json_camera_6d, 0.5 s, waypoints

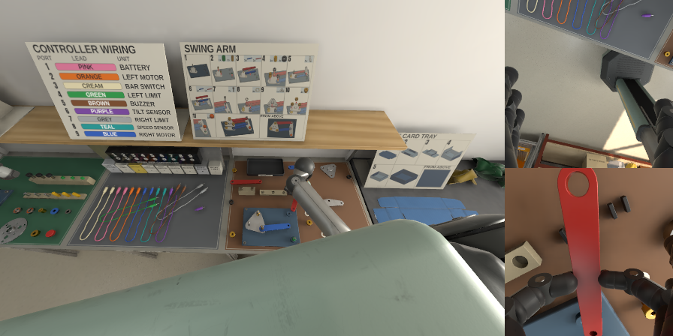R 223 143 840, 8 63 77, 91 26 -31, 17, tips 0 -19 128, 23 77 145, 0 16 131, -23 85 143. L -486 21 268, 0 56 83, 97 -19 13, 126, tips 0 76 145, 23 -74 147, 0 -74 147, -23 -74 147. Base. Head -13 56. Camera 1614, 0 -56 -83
{"right": {"position": [0.223, 0.143, 0.840], "rotation": [0.400, -0.729, 0.556, 0.913, 0.261, -0.315], "gripper": 0.017, "thumb": [0.000, -0.019, 0.128], "index": [0.023, 0.077, 0.145], "middle": [0.000, 0.016, 0.131], "ring": [-0.023, 0.085, 0.143]}, "left": {"position": [-0.486, 0.021, 0.268], "rotation": [-0.225, -0.807, 0.546, 0.974, -0.187, 0.126], "gripper": 0.126, "thumb": [0.000, 0.076, 0.145], "index": [0.023, -0.074, 0.147], "middle": [0.000, -0.074, 0.147], "ring": [-0.023, -0.074, 0.147]}, "base": [0.000, 0.000, 0.000], "head": [-0.227, 0.976]}

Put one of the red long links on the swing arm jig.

{"right": {"position": [0.159, 0.181, 0.788], "rotation": [-0.379, -0.677, 0.630, 0.920, -0.350, 0.178], "gripper": 0.003, "thumb": [0.000, -0.004, 0.120], "index": [0.023, 0.077, 0.145], "middle": [0.000, -0.009, 0.114], "ring": [-0.023, 0.085, 0.143]}, "left": {"position": [-0.486, 0.021, 0.269], "rotation": [-0.225, -0.807, 0.545, 0.974, -0.187, 0.126], "gripper": 0.126, "thumb": [0.000, 0.076, 0.145], "index": [0.023, -0.074, 0.147], "middle": [0.000, -0.074, 0.147], "ring": [-0.023, -0.074, 0.147]}, "base": [0.000, 0.000, 0.000], "head": [-0.225, 0.976]}
